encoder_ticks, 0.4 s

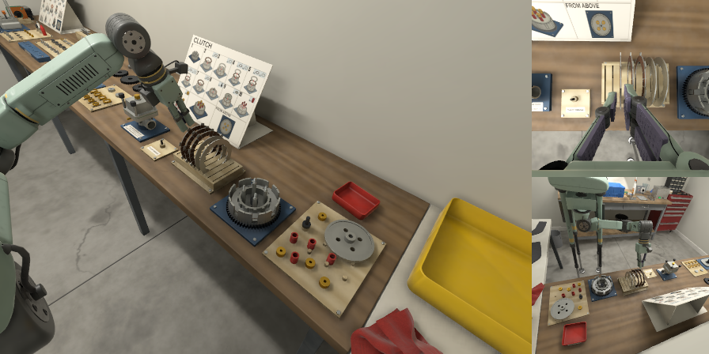R joints -95 85 63 101 94 96 -12, 640 378 165, 38 5 -92, 14 -99 0, 11. Torso joints 618. Base. Camera 378 -246 547, 52 54 -66, 76 -64 8
970,3020,2759,3199,3119,3139,1910,11,618,0,0,2048

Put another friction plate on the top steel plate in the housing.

966,3004,2772,3212,3140,3118,1909,11,618,0,0,2048
